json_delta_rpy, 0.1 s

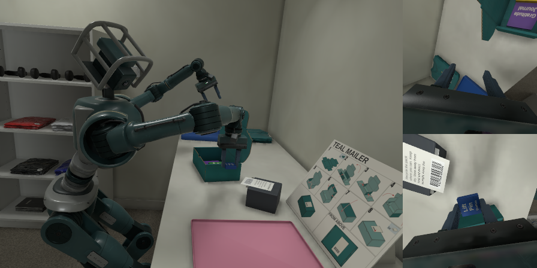R 501 -105 117, -1 -1 -100, -100 8 1, 44. L 545 351 318, 50 2 -87, -87 -3 -50, 64. Base. Camera 128 -1064 502, 24 94 -25, 97 -23 7

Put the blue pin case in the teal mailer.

{"right": {"position": {"x": 4.4, "y": 22.9, "z": 0.5}, "rotation": {"roll": 0.1, "pitch": -0.4, "yaw": 1.6}, "grip": 0.37}}
